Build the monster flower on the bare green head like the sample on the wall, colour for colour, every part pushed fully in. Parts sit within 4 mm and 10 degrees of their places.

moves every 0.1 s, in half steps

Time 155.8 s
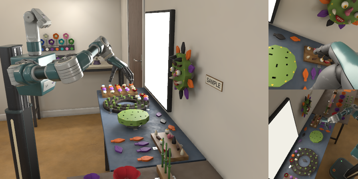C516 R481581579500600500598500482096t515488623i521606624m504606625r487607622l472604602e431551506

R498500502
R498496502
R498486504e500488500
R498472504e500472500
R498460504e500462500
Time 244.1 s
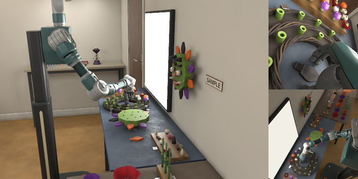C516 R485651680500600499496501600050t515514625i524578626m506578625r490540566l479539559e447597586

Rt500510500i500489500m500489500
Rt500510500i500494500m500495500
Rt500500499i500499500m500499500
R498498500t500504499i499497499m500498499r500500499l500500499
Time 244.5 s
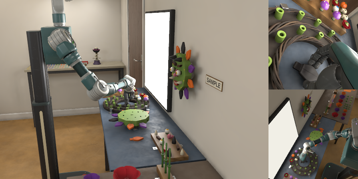C516 R485651680500600499497501600034t515521625i524570626m506570626r490540566l479539559e447597586

R498490500t501509497i499493498m500494498r500500497l500500498
R498476502t501514497i499492498m500493498l501500497
R498458502r500500497
R500442500t501514497i499491498m500493498r500500497l501501497
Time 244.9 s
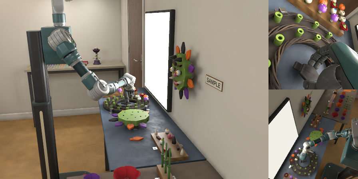C516 R485646680500600499497501600032t515522624i524569625m506568625r490540563l479539557e448596585

R506434492
R516434484500498500500r500500497l500500498
R540444462500496500500r499500497l500500498
R562456440
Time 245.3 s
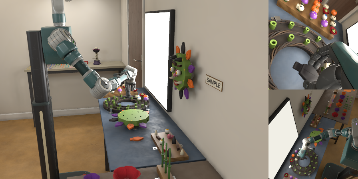C516 R490633675501600499495501600032t515521624i524568625m506568625r490540559l479539554e453592581

R576474422500496502500r500501497l500501498
R582488412500494502500
R582496408500494500500
R576498408498494498500
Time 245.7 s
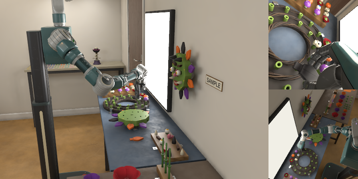C516 R508629657500600500492500600032t515521624i524568625m506568625r491541557l479540552e457585574

R566500406498494498500r499501499l500501499
R560498406500494500500
R552500402500494500500
R548500402
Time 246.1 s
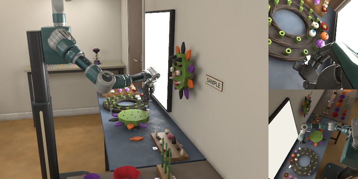C516 R521629636500600500487500599032t515521624i524568625m506568625r490542556l478541551e459580568

R538502400498496500500
R532506400498494500500
R526520400498494498500
R520536402498494500500
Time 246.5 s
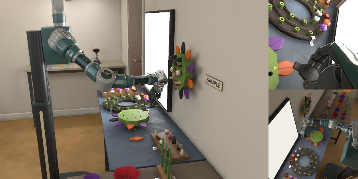C516 R529631614500600500484501599032t515521624i524568625m506568625r490542556l478541551e460576564

R514546416
R510544438500496500500
R504526468
hold
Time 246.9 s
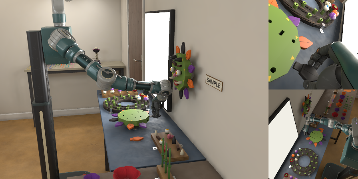C516 R532640600500600500481500598032t515521624i524568625m506568625r490542556l478541551e462575565

R496498502
hold
hold
R492500502
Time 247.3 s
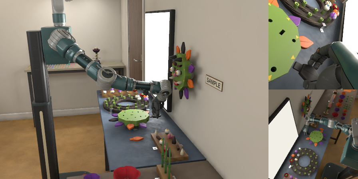C516 R532640600500600499481501598032t515521624i524568625m506568625r490542556l478541551e462575565

R488498502
R486498500
R488496502
R488498502
